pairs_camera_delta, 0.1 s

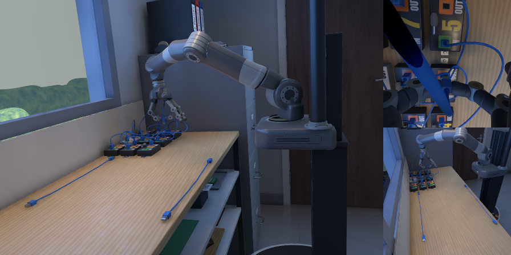R -140 -37 1637, 14 98 15, 94 -9 -32, 9, tips 0 -18 157, 30 99 175, 0 14 159, -30 99 175. Base. Camera 378, -9 -98 -19

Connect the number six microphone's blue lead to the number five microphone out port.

position x=+15 y=-10 z=+52 rotation rx=+0.2 ry=+0.0 rz=-0.1 grip=-9 thumb thumb_x=+0 thumb_y=+23 thumb_z=-15 index index_x=+0 index_y=+0 index_z=+0 middle middle_x=+0 middle_y=-34 middle_z=-27 ring ring_x=+0 ring_y=+0 ring_z=+0 | base forward=+0 left=+0 turn_left=+0.0
